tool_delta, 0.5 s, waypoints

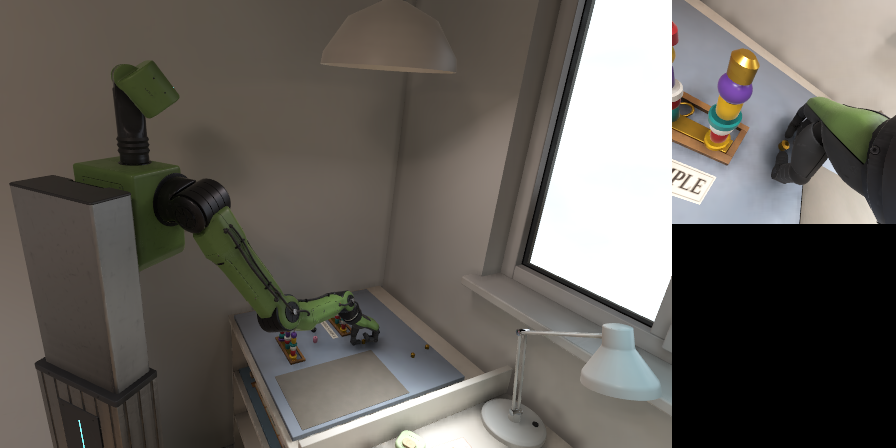R 154 850 1180, 2 100 1, 92 -2 40, 14, tips 17 26 106, 17 68 108, 7 44 74, -10 40 66. Base. Camera 1624, 2 33 94, 100 -7 0

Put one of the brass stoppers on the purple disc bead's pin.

R500500502500500500494t500505500i500495500m500500499r500500499 B500500500
